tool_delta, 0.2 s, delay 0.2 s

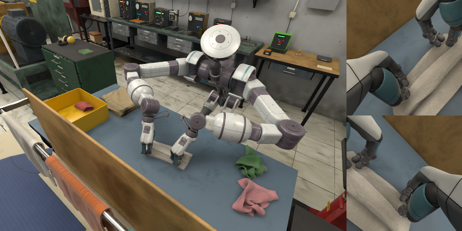R -96 796 708, 2 100 6, -20 7 -98, 10, tips 21 43 153, 30 74 155, 6 73 154. L 73 799 645, 5 100 6, 65 -8 76, 6, tips 22 -46 152, 30 -72 153, 6 -72 154. Base. Camera 825, 3 61 79, 100 -5 0

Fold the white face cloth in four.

R499494501499500500510t500496500i500506499m500504500 L500506503502500500533t500519502i499485501m499485501 B500500500
